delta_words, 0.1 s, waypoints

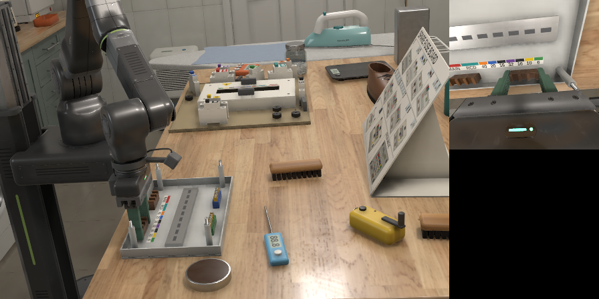R -224 580 1043, 0 100 0, -9 0 -100, 53. Base. Camera 1460, -4 38 92, 100 10 0

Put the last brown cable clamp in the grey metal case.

R up 2 tipaway 0 open 10 B501501500
